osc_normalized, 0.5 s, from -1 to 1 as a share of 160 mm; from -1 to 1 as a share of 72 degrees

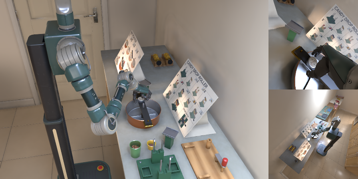R 420 41 94, 1 1 -100, 97 26 2, 62, tips 15 8 124, 24 85 126, 6 85 125, -10 40 63, -22 39 57. Base. Camera 143 -1172 1048, 15 80 -58, 98 -19 0

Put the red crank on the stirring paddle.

[0.001, -0.015, 0.214, 0.000, 0.000, -0.003, -0.21, 0.006, 0.035, 0.000, 0.000, -0.014, 0.000, 0.000, -0.014, 0.000, 0.000, 0.000, 0.013, 0.005, -0.001, 0.008, 0.000, 0.000, 0.000]
